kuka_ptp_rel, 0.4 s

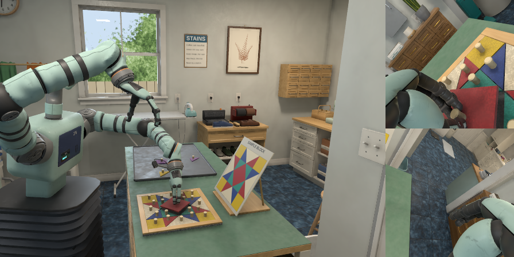R joints 143 83 -100 95 -120 109 -158, 499 -310 1286, 0 0 -100, 94 -34 0, 81, tips 13 -10 103, 18 89 104, 3 90 105. L joints 92 23 -79 65 111 -47 -2, 568 -116 934, 3 -9 -100, -34 94 -10, 7, tips 13 -28 104, 20 -49 106, 6 -46 106. Torso joints 233. Base. Camera 693 -1074 1447, -6 97 -23, 100 7 1

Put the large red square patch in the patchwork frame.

L: PTP_REL {A1 -1.02, A2 -0.59, A3 -0.61, A4 -0.27, A5 -1.81, A6 1.35, A7 0.22}
L: GRIP(5.7)
